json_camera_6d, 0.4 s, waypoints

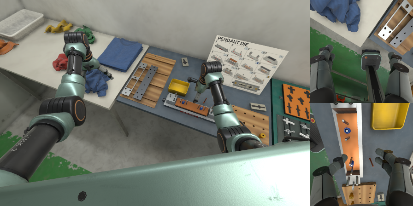R 251 -47 823, -1 45 89, 36 -83 43, 67, tips 0 -43 146, 12 41 147, -12 41 147. L -318 -135 759, 0 50 86, 99 -12 7, 126, tips 0 75 145, 12 -74 147, -12 -74 147. Base. Camera 808, 0 -50 -86
{"right": {"position": [0.251, -0.047, 0.823], "rotation": [-0.935, -0.321, 0.153, 0.355, -0.832, 0.425], "gripper": 0.067, "thumb": [0.000, -0.043, 0.146], "index": [0.012, 0.041, 0.147], "middle": [-0.012, 0.041, 0.147]}, "left": {"position": [-0.318, -0.135, 0.759], "rotation": [-0.138, -0.856, 0.498, 0.990, -0.118, 0.070], "gripper": 0.126, "thumb": [0.000, 0.075, 0.145], "index": [0.012, -0.074, 0.147], "middle": [-0.012, -0.074, 0.147]}, "base": [0.000, 0.000, 0.000]}

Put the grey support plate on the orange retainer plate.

{"right": {"position": [0.250, -0.050, 0.829], "rotation": [-0.935, -0.319, 0.156, 0.355, -0.831, 0.428], "gripper": 0.067, "thumb": [0.000, -0.043, 0.146], "index": [0.012, 0.042, 0.147], "middle": [-0.012, 0.042, 0.146]}, "left": {"position": [-0.319, -0.138, 0.765], "rotation": [-0.138, -0.853, 0.503, 0.990, -0.119, 0.070], "gripper": 0.126, "thumb": [0.000, 0.075, 0.145], "index": [0.012, -0.074, 0.147], "middle": [-0.012, -0.074, 0.147]}, "base": [0.073, -0.003, 0.148]}
